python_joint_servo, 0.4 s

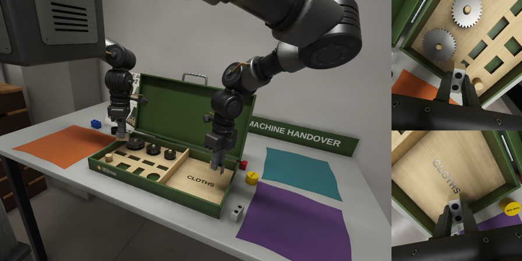R joints 58 66 -101 113 -56 -27 72, 328 -421 101, 0 0 -100, 85 -52 0, 19. L joints 70 -7 -110 81 -69 -17 106, 402 -34 102, 0 -1 -100, -95 -31 1, 19. Torso joints 946. Base. Camera -266 -445 491, 89 16 -42, 22 -97 10
right.servo_j([1.020, 1.148, -1.769, 1.968, -0.977, -0.463, 1.251])
right.gripper.move(0.019)
left.servo_j([1.216, -0.121, -1.926, 1.418, -1.205, -0.298, 1.859])
left.gripper.move(0.019)
torso.move(0.946)
base.move(0.000, 0.000, 0.000)

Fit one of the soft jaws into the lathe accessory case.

right.servo_j([1.040, 1.064, -1.781, 2.009, -1.033, -0.507, 1.069])
right.gripper.move(0.013)
left.servo_j([1.239, -0.218, -1.986, 1.374, -1.171, -0.248, 1.626])
left.gripper.move(0.013)
torso.move(0.944)
